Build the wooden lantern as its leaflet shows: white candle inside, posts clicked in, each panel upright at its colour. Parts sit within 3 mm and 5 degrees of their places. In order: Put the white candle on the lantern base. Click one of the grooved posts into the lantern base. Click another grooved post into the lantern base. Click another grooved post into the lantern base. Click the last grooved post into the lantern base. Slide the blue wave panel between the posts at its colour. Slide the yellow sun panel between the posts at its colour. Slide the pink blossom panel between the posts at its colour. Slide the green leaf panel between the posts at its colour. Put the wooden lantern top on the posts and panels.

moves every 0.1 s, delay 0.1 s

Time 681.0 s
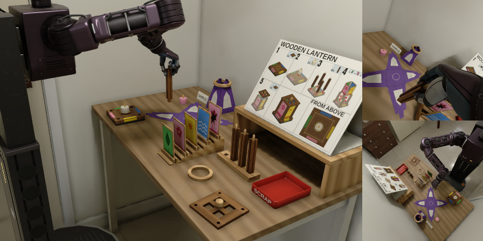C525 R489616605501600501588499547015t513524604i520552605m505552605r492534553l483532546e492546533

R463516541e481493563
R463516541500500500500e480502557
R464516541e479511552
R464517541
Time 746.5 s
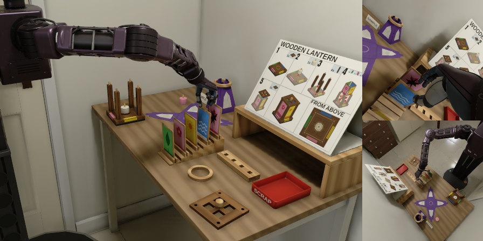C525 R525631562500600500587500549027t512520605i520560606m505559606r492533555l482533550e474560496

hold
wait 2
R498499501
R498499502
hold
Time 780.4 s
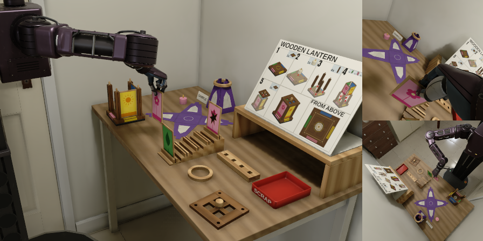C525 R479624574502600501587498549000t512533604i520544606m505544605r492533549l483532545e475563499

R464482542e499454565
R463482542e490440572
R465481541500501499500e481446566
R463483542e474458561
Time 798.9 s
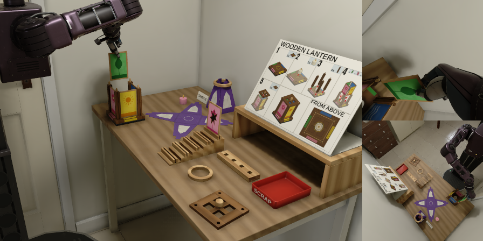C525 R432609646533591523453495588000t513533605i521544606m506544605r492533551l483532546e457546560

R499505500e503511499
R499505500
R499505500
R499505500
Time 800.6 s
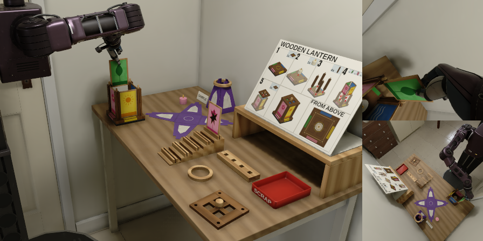C525 R433619646534591523453495588000t513533605i521544606m506544605r492533551l483532546e459557560

R498531500e500534500
R498531500e499532499
R499531500e497531499
R499531500e496531498
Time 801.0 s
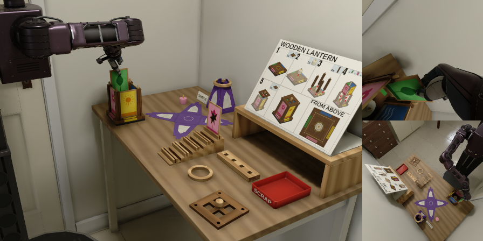C525 R433632646533591523453495588000t513533605i521544606m506544605r492533551l483532546e458571560

R498528499e496530497
R498524499e495524499
R499518500e496518498
R498513500e496515498
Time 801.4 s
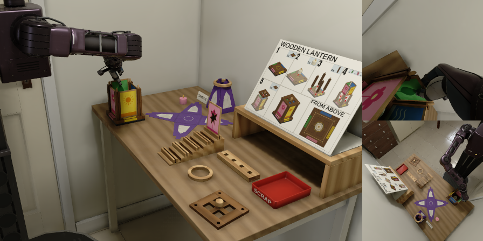C525 R433642646533591523453495588000t513533605i521544606m506544605r492533551l483532546e457579559

R498507500
hold
hold
Rt501514495i498494498m499494498l499500500
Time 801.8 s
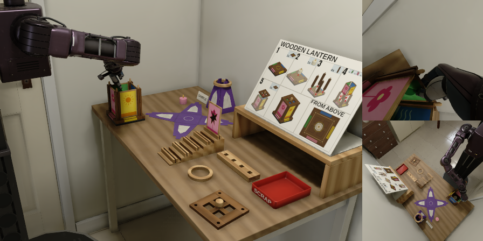C525 R432646646533591523453495588000t513533605i521544606m506544605r492533551l483532546e456583559

Rt500505498i499498499m500498499l499500500
Rt500499500i500501500m500501500l501500500
Rt500497500i500504501m500503500l501500500
R499500499t500496500i501507501m500506500
Rt500493499i500514500m500508500r500500502l500500501
Rt500495500i500510499m499506500l500500503
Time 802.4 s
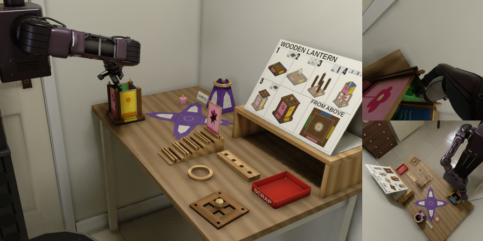C525 R432646646533591523452495588003t512530605i521545607m506547605r492534551l483532546e456583559

Rt500498500i499505498l500500502
Ri499500499r500500502
Rl500500501
Rr500500502
hold
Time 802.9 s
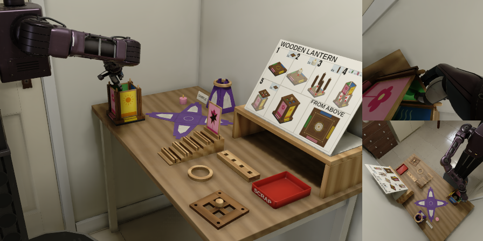C525 R432646646533591523453495588014t512526605i520553606m505553605r492533554l482532549e456583559

Rl500501501
Rr500500501
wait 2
R499488500t500489500i500511500m500511500
R500476499t500486500i500514500m500514500e506480502
R504469491499506500500e511473496
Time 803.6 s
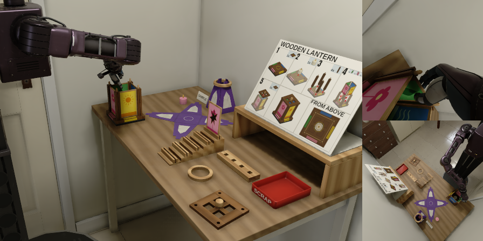C525 R432642646533591523452495588024t512522605i520558606m505558606r492533555l482533550e456582559

R509471481499512501500e515478486
R515480471499516502500
R519490462499518503500
R521497459499519503500
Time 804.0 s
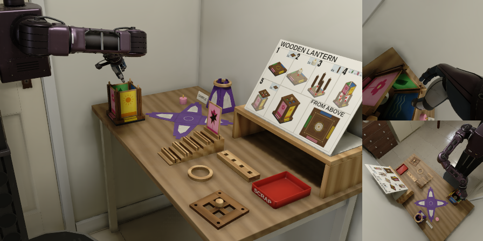C525 R438633637535592516469496595042t512512605i520567606m505567605r492533555l482533550e462574554

R521501458499520503500
R520504459499519503500
R521506459499519502500
R521507459499519502500
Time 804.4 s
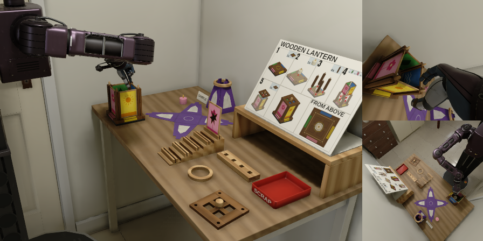C525 R448633619534594505496496600042t512512605i520567606m505567605r492533555l482533550e469576540

R520507460499519503500
R521507460500519503500
R521508459500519502500
R520508460500519502500
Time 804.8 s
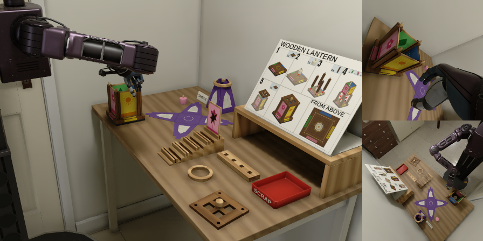C525 R459637600530595495528496596042t512512605i520567606m505567605r492533555l482533550e473580522

R520508460500519503500
R521508459500519503500
R521508459501519502500
R521508460501519502500
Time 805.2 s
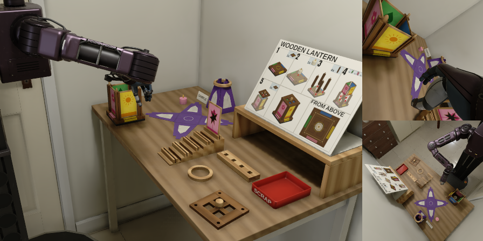C525 R467640584524596489550497587042t512512605i520567606m505567605r492533555l482533550e473581510

R521508460501519502500
R521508460501519502500
R522508458501519502500
R522508458501519502500
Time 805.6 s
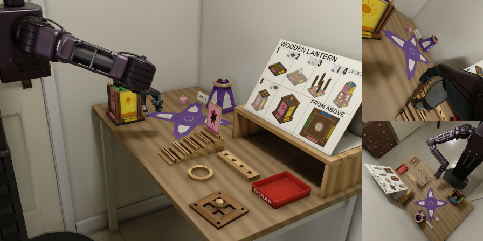C525 R478644565516598485574498567042t512512605i520567606m505567605r492533555l482533550e470582493

R521508459502519501500
R521508459502519501500
R521507460502519501500
R521508459502519502500
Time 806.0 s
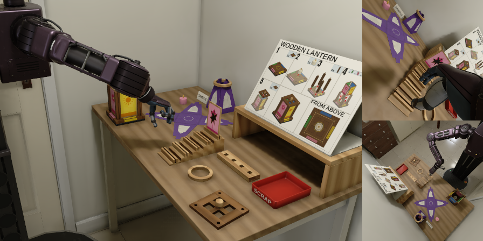C525 R487647550511598484588498547042t512512605i520567606m505567605r492533555l482533550e468581483

R521508459502519501500
R521508459502519501500
R521507459502519501500
R521507458503519500500
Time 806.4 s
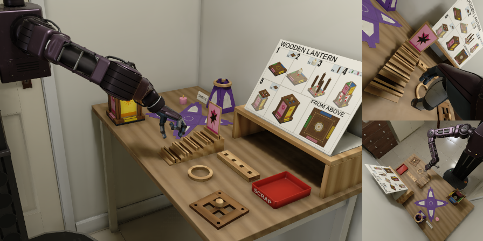C525 R497651533504599486598499521042t512512605i520567606m505567605r492533555l482533550e463579474

R521508458503519500500
R522508458502519500500
R522508458502520500500
R521507459502519499500
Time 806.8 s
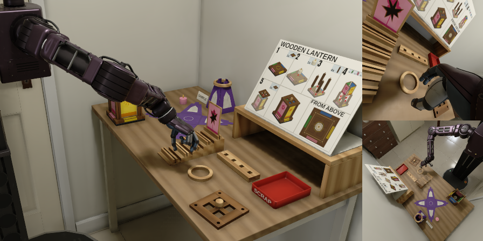C525 R507654515500599489600499493042t512512605i520567606m505567605r492533555l482533550e460578467

R520507459502519499500
R520507459503519499500
R521507459503519499500e501497500
R521508459502519499500e501501502
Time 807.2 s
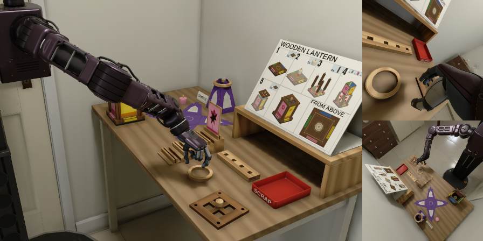C525 R517658496498600494593500462042t512512605i520567606m505567605r492533555l482533550e458577465

R522507459502519498500e502504504
R520508460502518498500e503505506
R519506461502517498500
R516505466501516499500
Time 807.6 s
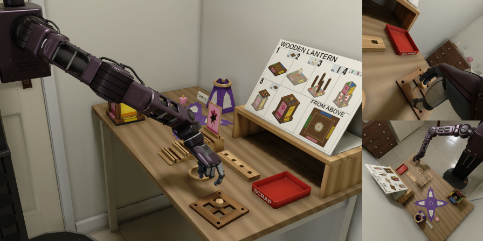C525 R527661479499600498579500439042t512512605i520567606m505567605r492533555l482533550e459579467

R513504473501513499500
R510503479500510499500
R506502486500506499500
R503501493500503499500
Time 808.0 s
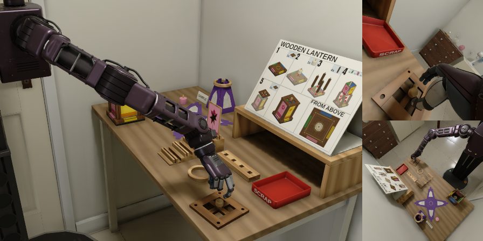C525 R532663470499600500569501428042t512512605i520567606m505567605r492533555l482533550e461582471

R501500499500501499500
R499499501
hold
hold
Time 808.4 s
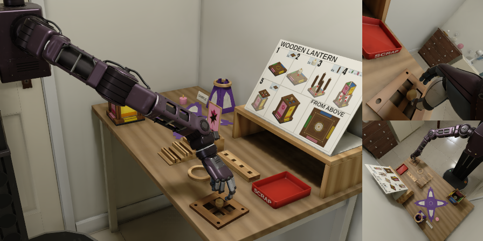C525 R533663470500600500569500427042t512512605i520567606m505567605r492533555l482533550e461582471

hold
hold
hold
R500499501
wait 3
R497504501t500506500i500495500m500495500
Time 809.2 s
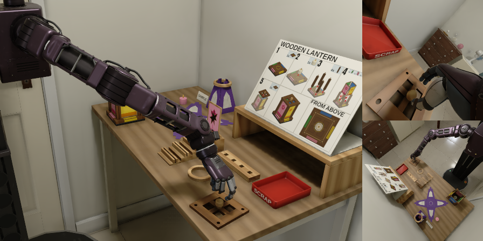C525 R533663470500600500569500427042t512512605i520567606m505567605r492533555l482533550e461582471

R496509501
R497514501t500506500i500495500m500495500
R498516501t500505500i500494500m500494500
R499514501t500505500i500494500m500495500
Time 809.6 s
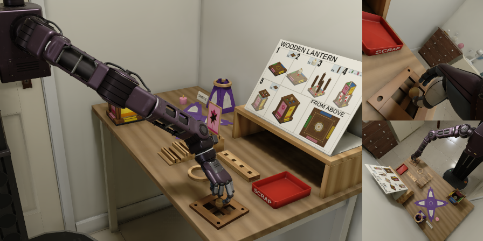C525 R532668470500600500569500427031t512518605i520562606m505562605r492533555l482533550e461584473

R499510500t500505500i500494500m500494500
R498505500t500505500i500494500m500494500
Rt500505500i500494500m500494500
Rt500499500i500494500m500494500
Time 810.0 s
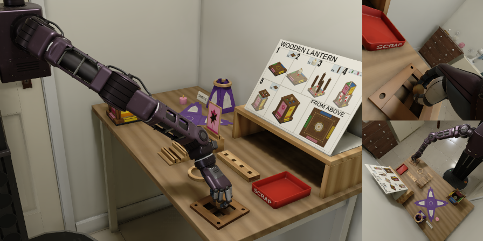C525 R532672470500600500569500427019t513523605i520555606m505554606r492533555l482533550e462587475

Rt500505499i500497499m500498499
Rt501513496i499495497m500496497r500501498l500501499
Rt502521493i499493497m500494496r500500497l501500498
Rt502520493i499492497l501500498
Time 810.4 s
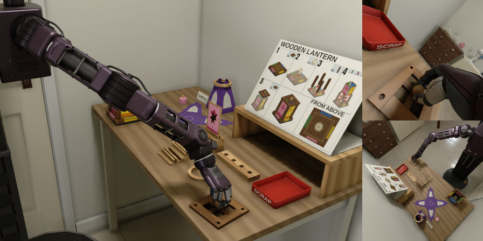C525 R532672470500600500569500427017t512523605i520553605m505553605r492534554l482533549e462587475

Ri499490497m499492497r500500498l501500498
Ri498490497r500500498l501500498
Rr500500498
Rr500500498l500500498
R499493502
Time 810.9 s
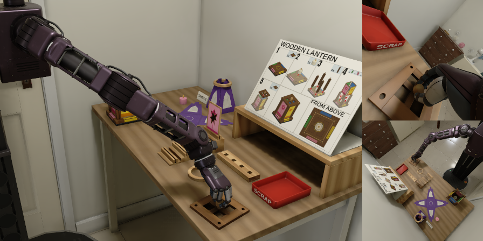C525 R532672470500600500569500427016t512525604i520554605m505553605r492534551l483533546e462587475

R497483505500498500500i498489497r500500498l500500498
R493474513500495500500
R486471525500492500500
R480471537500490500500t502517495r500501499l500501499
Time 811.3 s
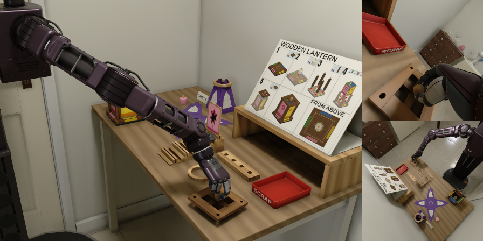C525 R530665473500600500572500431016t512525604i520554606m505553605r492533549l482533544e461583471

R476475544500489500500
R475480547500489500500
R476483548501489500500
R475485549501489501500t502518494r499501499l500501499
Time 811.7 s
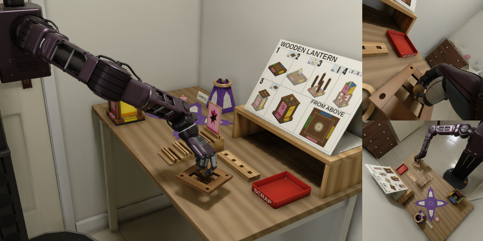C525 R520655491501600500582499443016t512525604i520554606m505553605r492534548l482534544e458576464

R474486550500489501500
R475487550500489500500
R475488550500488500500
R475489550500488501500e510502513
